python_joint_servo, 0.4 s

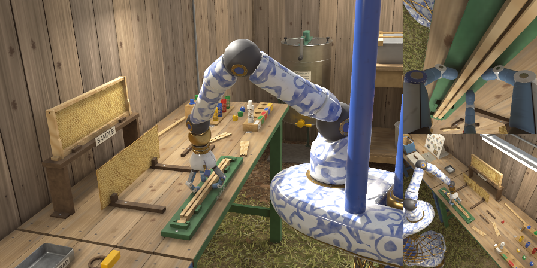R joints -55 48 -45 115 42 34 -33, 471 99 23, 7 -16 -99, 95 31 2, 47, tips 0 -32 132, 26 16 132, -26 16 132. Torso joints 576. Base. Camera -415 1164 726, 60 -72 -35, -78 -62 -6
arm.servo_j([-0.962, 0.840, -0.783, 2.004, 0.736, 0.587, -0.578])
arm.gripper.move(0.047)
arm.move_thumb(0.000, -0.032, 0.132)
arm.move_index(0.026, 0.016, 0.132)
arm.move_middle(-0.026, 0.016, 0.132)
torso.move(0.576)
base.move(0.000, 0.000, 0.000)

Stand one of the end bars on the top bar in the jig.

arm.servo_j([-0.979, 0.809, -0.816, 2.007, 0.704, 0.617, -0.565])
arm.move_thumb(0.000, -0.031, 0.132)
arm.move_index(0.028, 0.015, 0.133)
arm.move_middle(-0.027, 0.016, 0.132)
